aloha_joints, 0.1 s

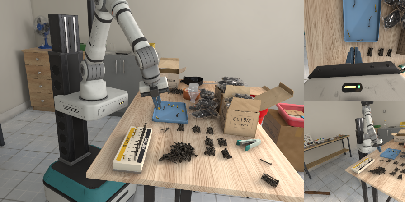R joints 22 26 104 26 59 19, 547 -111 89, 5 38 -92, 83 51 25, 2. Torso joints 339. Base. Camera 969 -876 412, -48 81 -33, 85 52 4
[0.391, 0.448, 1.820, 0.448, 1.029, 0.328, 0.02, 0.339, 0.000, 0.000, 0.000]

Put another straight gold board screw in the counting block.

[0.454, 0.453, 1.785, 0.381, 0.964, 0.182, 0.00, 0.339, 0.000, 0.000, 0.000]
